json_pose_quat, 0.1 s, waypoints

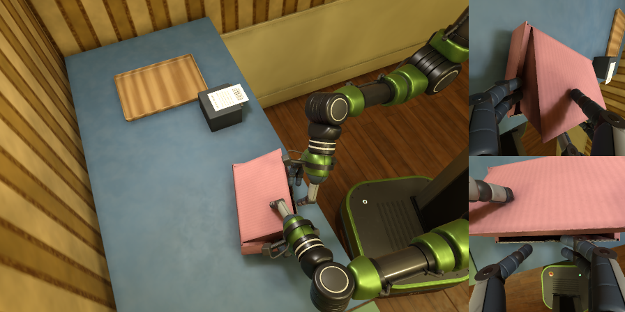R 569 54 111, 27 13 -95, 3 -99 -13, 44, tips 0 -31 145, 12 29 146, -12 29 147. L 636 137 117, 20 -56 -80, 13 -80 59, 74, tips 0 46 146, 12 -46 146, -12 -45 147. Base. Camera 749 418 921, -3 -52 -86, -99 11 -3
{"right": {"position": [0.569, 0.054, 0.111], "rotation": [0.067, -0.988, -0.006, -0.139], "gripper": 0.044, "thumb": [0.000, -0.031, 0.145], "index": [0.012, 0.029, 0.146], "middle": [-0.012, 0.029, 0.147]}, "left": {"position": [0.636, 0.137, 0.117], "rotation": [0.304, 0.945, 0.096, 0.076], "gripper": 0.074, "thumb": [0.000, 0.046, 0.146], "index": [0.012, -0.046, 0.146], "middle": [-0.012, -0.045, 0.147]}, "base": [0.000, 0.000, 0.000]}

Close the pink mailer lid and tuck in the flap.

{"right": {"position": [0.571, 0.055, 0.109], "rotation": [0.074, -0.987, -0.007, -0.142], "gripper": 0.043, "thumb": [0.000, -0.031, 0.146], "index": [0.012, 0.030, 0.147]}, "left": {"position": [0.635, 0.135, 0.111], "rotation": [0.309, 0.943, 0.095, 0.077], "gripper": 0.077, "thumb": [0.000, 0.044, 0.146], "index": [0.012, -0.048, 0.147], "middle": [-0.012, -0.053, 0.148]}}
